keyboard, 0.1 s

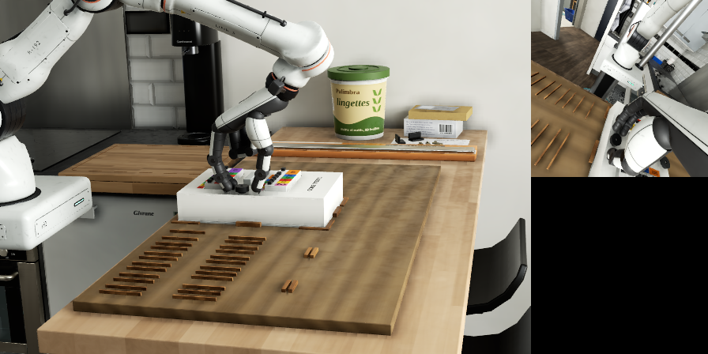R -61 443 1673, 0 100 -1, -91 0 41, 37, tips 21 37 177, 34 95 178, 9 96 178, -14 58 90, -31 57 81. Base. Camera 544, -1 25 97, 100 4 0

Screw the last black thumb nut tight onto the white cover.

> w1 q12
